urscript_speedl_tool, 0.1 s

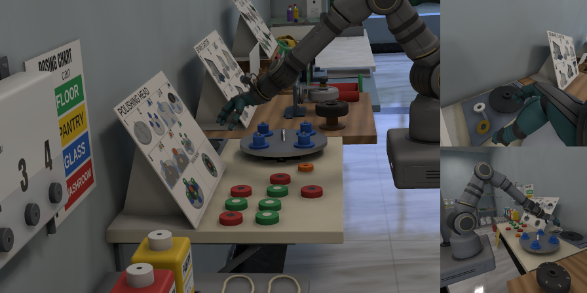R -15 482 1917, -59 78 -21, -35 -1 94, 67, tips 13 -1 105, 18 79 106, 3 79 106. Base. Camera 581, -2 27 96, 100 6 0

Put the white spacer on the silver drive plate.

speedl(in_tool([0.075, 0.103, 0.125, 0.29, 0.12, -0.36]), a=5)
rq_move(43)
set_thumb([0.000, 0.000, 0.000])
set_index([0.000, 0.000, 0.000])
set_middle([0.000, 0.000, 0.000])
set_base([0.000, 0.000, 0.00])
